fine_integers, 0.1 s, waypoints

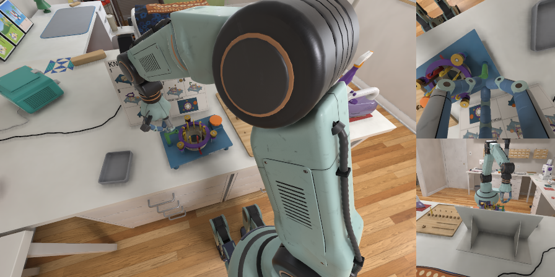R 446 241 167, 0 0 -100, 81 59 0, 7, tips 0 -16 142, 8 5 140, -8 5 140. Camera 50 189 642, 53 -16 -83, -30 -96 0
44624,24109,16693,-14272,-27941,-4,740,0,-1629,14237,816,469,14017,-816,466,14017

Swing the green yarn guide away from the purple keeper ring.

44614,24099,16704,-14031,-27984,-29,3391,0,-2485,14655,2200,1215,14643,-2200,1213,14644
